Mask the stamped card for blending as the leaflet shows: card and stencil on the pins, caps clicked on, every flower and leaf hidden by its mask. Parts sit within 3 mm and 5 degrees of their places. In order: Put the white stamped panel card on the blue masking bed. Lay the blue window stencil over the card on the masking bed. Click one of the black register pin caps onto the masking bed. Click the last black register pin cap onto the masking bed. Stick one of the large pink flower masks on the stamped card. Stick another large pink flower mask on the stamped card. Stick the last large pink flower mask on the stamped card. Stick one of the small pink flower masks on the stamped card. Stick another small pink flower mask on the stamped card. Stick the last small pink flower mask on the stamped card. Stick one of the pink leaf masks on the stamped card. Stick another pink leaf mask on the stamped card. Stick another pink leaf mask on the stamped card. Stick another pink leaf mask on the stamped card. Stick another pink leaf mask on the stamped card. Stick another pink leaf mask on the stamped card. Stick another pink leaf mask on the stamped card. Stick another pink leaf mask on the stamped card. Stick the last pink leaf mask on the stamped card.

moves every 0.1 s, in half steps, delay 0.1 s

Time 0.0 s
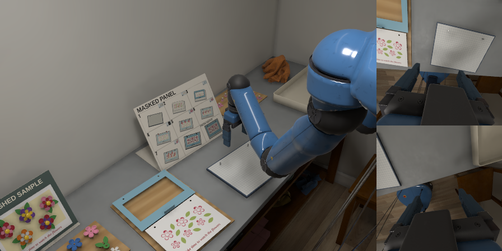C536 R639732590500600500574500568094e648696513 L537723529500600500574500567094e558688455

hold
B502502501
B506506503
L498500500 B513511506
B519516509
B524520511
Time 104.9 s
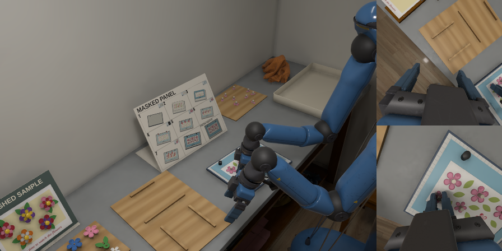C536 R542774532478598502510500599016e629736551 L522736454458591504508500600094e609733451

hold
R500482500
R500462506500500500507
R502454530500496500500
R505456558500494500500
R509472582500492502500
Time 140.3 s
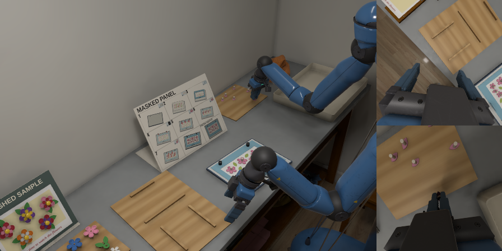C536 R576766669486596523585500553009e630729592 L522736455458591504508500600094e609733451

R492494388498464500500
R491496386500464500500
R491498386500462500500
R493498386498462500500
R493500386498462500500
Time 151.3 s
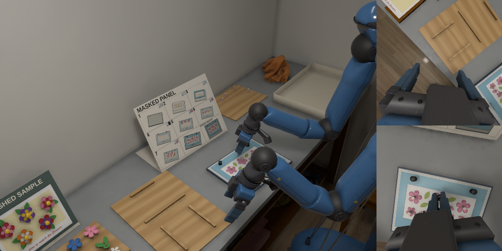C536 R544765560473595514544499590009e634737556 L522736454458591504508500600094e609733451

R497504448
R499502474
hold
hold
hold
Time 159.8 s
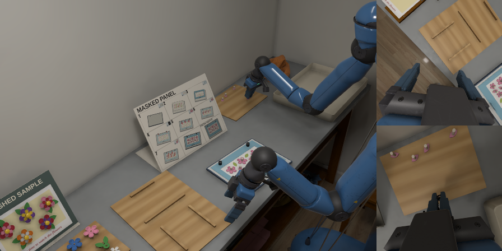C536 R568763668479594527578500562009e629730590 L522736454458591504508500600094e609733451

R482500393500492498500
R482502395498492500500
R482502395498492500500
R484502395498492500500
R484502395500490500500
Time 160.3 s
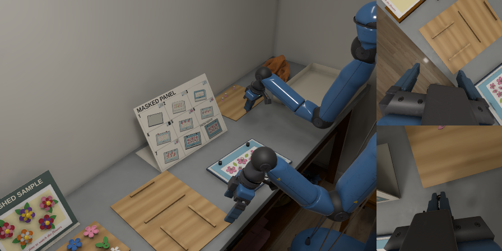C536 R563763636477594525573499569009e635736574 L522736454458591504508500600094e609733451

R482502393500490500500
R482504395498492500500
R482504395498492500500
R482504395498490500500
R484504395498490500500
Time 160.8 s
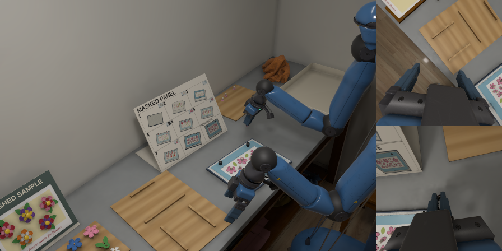C536 R559763610475594524568499574009e641738564 L522736454458591504508500600094e609733451

R484506395500492500500
R482506397500492500500
R482506397498492500500
R482506401498492500500
R488506423498492500500
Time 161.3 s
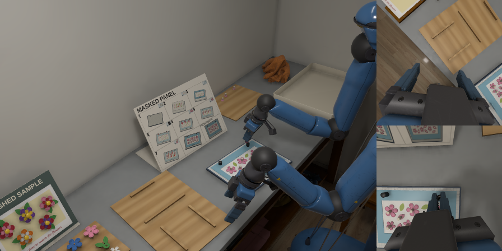C536 R555765581474594522561499579009e644739559 L522736454458591504508500600094e609733451

R491504448
R495502474
R498500492
hold
hold
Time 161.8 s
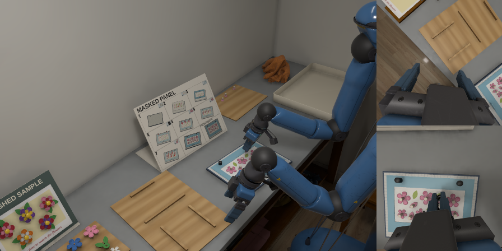C536 R553766565473594520558499581009e643739557 L522736454458591504508500600094e609733451

hold
R500514498500498502500
R500526498
R502528498
R502524500
R500518500
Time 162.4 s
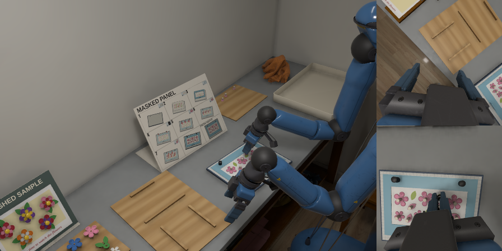C536 R553770565472594520557500582009e645739557 L522736454458591504508500600094e609733451

R500512500500500500510
R500506500500500500507
hold
hold
hold
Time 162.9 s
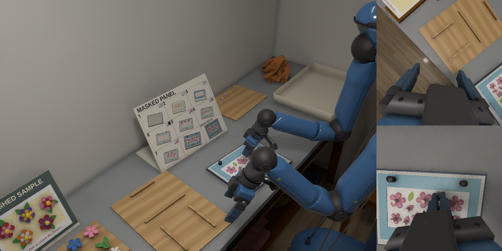C536 R553773565472594520557500582009e646739557 L522736454458591504508500600094e609733451

R500500500
hold
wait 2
R500480500
R500462504500500500506
R500456528
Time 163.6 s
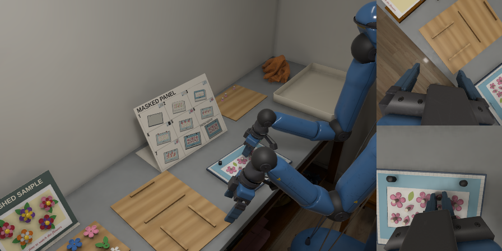C536 R553772565472594520557500582016e646739557 L522736454458591504508500600094e609733451

R497458558502500500500
R495472586502502502500
R494490603502502502500
R494498609502500502500
R494500609502502504500
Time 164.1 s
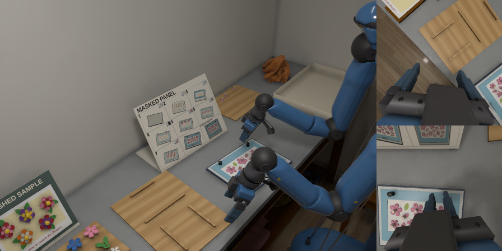C536 R552763583471593521558500582022e642738560 L522736454458591504508500600094e609733451

R494500609504502504500
R494500609504502504500
R490498609504502504500
R486500609504500504500
R484500609504502504500
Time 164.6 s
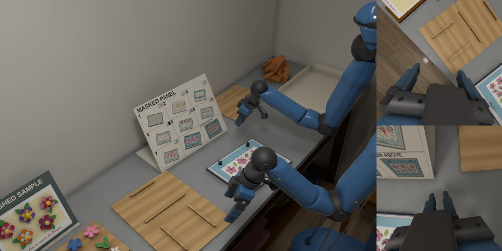C536 R549763613468592523559500581022e635737567 L522736454458591504508500600094e609733451

R484500607504502504500
R482502607504502504500
R480504607502502504500
R480504605502502504500
R480504605
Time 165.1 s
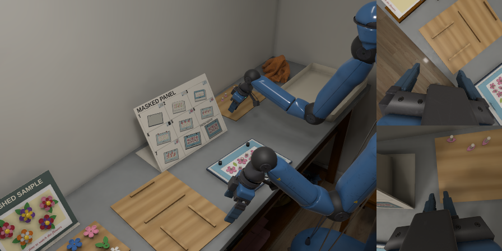C536 R545764640466590526560500580022e625731581 L522736454458591504508500600094e609733451

R480506607502500502500
R480508605502500504500
R480508603
R480506599502502502500
R484504577504502502500
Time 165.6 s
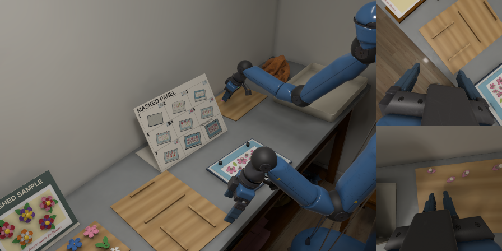C536 R539766669464589526560501580022e615719599 L522736454458591504508500600094e609733451

R489504553
R494502526
hold
hold
hold
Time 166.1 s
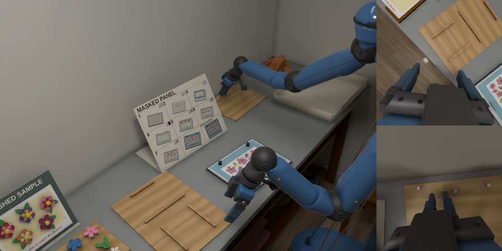C536 R536767685463589528561500580022e610709609 L522736454458591504508500600094e609733451

hold
hold
R498516498
R498530498
R500532498
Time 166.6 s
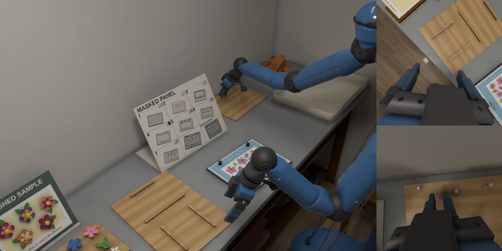C536 R535769685463589528561500580022e610709608 L522736454458591504508500600094e609733451

R500526500
R500516500
hold
hold
R502500500498500500478
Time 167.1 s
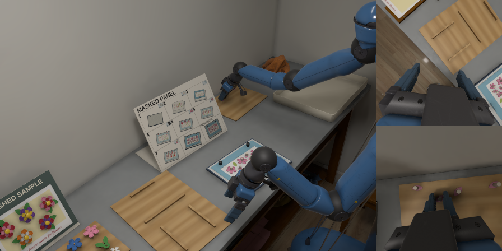C536 R535774685463589528561500580022e609708609 L522736454458591504508500600094e609733451

hold
R500498500500500500500
hold
hold
hold
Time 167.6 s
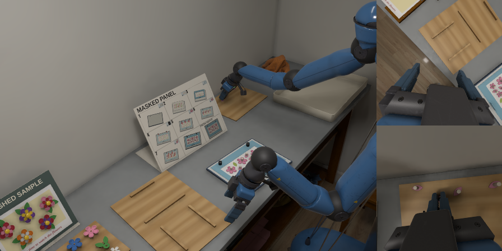C536 R535774685463589528561500580008e609708609 L522736454458591504508500600094e609733451

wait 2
R500482500
R502462496
R508454469500502500500
R517456441500504500500
R525470416500506500500
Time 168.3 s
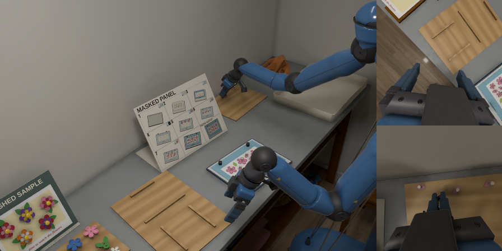C536 R536768682463589528561500579008e611712606 L522736455458591504508500600094e609733451

R528486400500506500500
R530496396500506500500
R530496396498508500500
R528498394498508500500
R528498394500506498500
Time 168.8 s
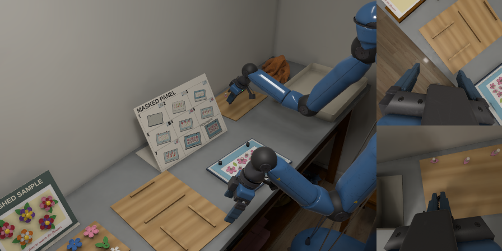C536 R544763656465588531566500575008e623729586 L522736454458591504508500600094e609733451

R530500394500506498500
R530500394498508500500
R530500394498508500500
R530502394500506500500
R530502394500506500500
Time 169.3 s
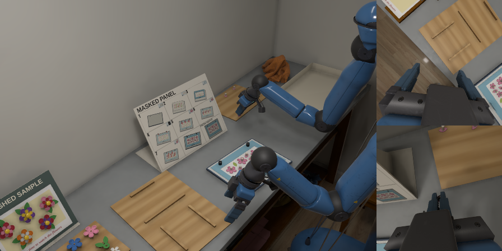C536 R552762630467589533571500571008e636737569 L522736454458591504508500600094e609733451

R530502394498508500500
R530504394498508500500
R528506394500506498500
R528506396500506498500
R530506396498508500500
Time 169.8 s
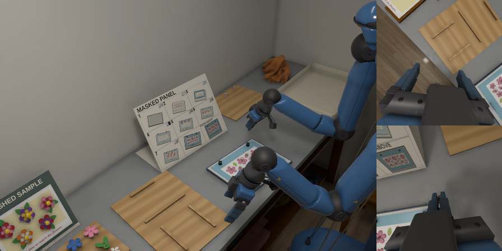C536 R561763598470588535576500565008e651739559 L522736454458591504508500600094e609733451

R530506394498508500500
R530506394500506500500
R528508396500506500500
R528510400498506500500
R521508421498506500500
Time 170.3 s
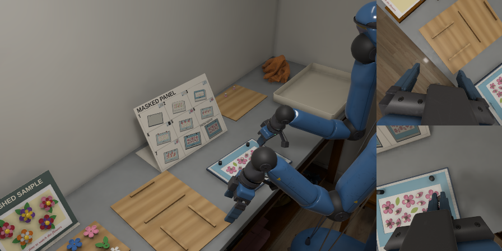C536 R570764569472588538580500560008e661739559 L522736454458591504508500600094e609733451

R515504445
R506504472498502498500
R501502490
R500500498
hold
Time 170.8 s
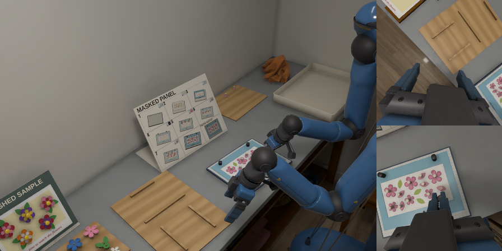C536 R574765557473589538582500557008e661739560 L522736454458591504508500600094e609733451

hold
R500514500
R500528500
R500528500
R500524500
R502518500
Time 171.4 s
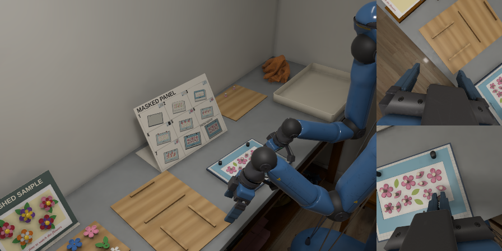C536 R574770557474589538582500557008e662739560 L522736454458591504508500600094e609733451

R502512500500500500510
R500506500500498500508
hold
hold
hold
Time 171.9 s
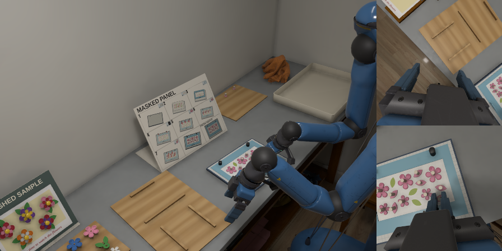C536 R574773557473589538582500558017e663739561 L522736454458591504508500600094e609733451

hold
R500482500
R500462504500500500506
R490452527
R479452555
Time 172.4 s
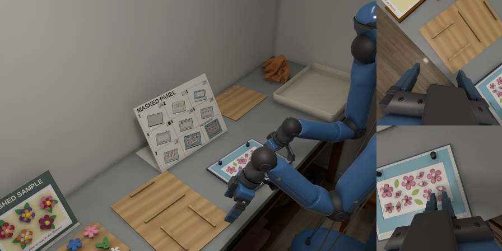C536 R573767558473589538581500558016e662739560 L522736454458591504508500600094e609733451

R471466582500498500500
R466482598502496502500
R464488602502496502500
R464488602502496500500
R462488602502496500500
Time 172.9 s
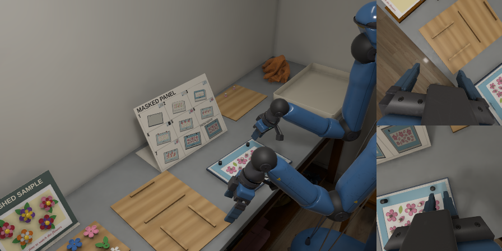C536 R564761582472589537580501560022e656739558 L522736454458591504508500600094e609733451

R462490604502494500500
R462490602500494500500
R460490602500494500500
R460490602502494500500
R462490602502492500500
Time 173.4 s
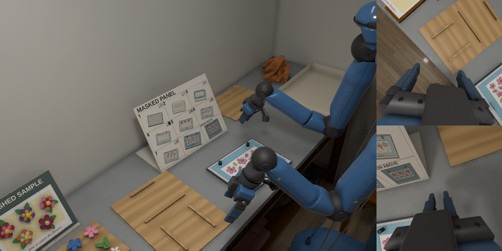C536 R553758610470589535576500565022e641738563 L522736454458591504508500600094e609733451

R460488600500492500500
R458488601500492500500
R458490601502492502500
R456492601502494502500
R454492599500494500500
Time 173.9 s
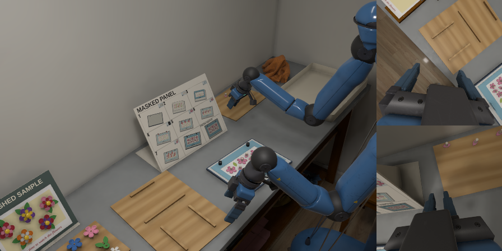C536 R542755638468589533571500570022e625732576 L522736454458591504508500600094e609733451

R451492597500494500500
R449492597
R445492595500498502500
R445492593500496500500
R449494589
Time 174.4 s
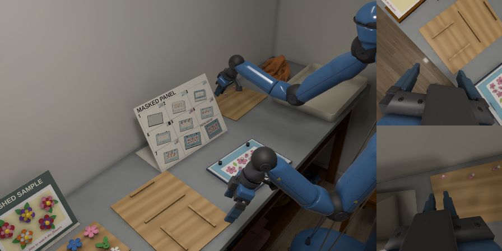C536 R527753665466589531568500573022e609718595 L522736454458591504508500600094e609733451

R458494571
R471494546502498502500
R485496521
hold
R498500498500500500500
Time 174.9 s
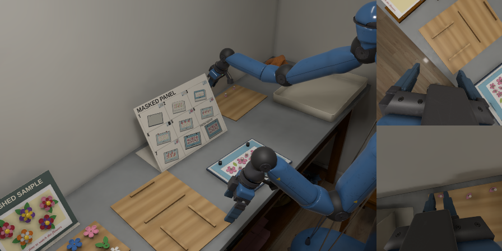C536 R519752679466589531567500574022e599700608 L522736454458591504508500600094e609733451

hold
hold
hold
R500510500e500510500 L500510500e500510500
R502526500e500528500 L500526500e500526500
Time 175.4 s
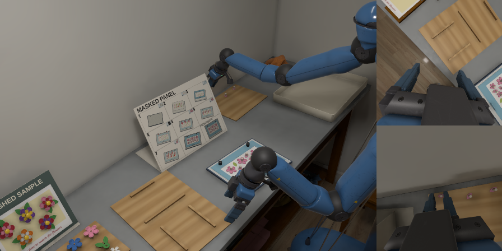C536 R519753679466589531567500574022e599700608 L522736454458591504508500600094e609733451

R502540500e500540500 L502540500e502540500
R500548500e500542500 L500548500e504544500
R498548500e500540500 L500548500e504542500
R500540500e500540500 L500542500e502540500
R500526498e500540500 L500528500e494538500
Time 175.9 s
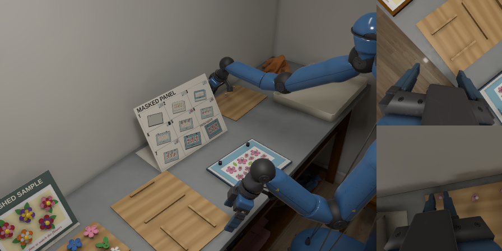C536 R519765679466589531567500574022e599710608 L522748454458591504508500600094e610743451

R502512498e500524500 Le492522500
hold
hold
hold
hold
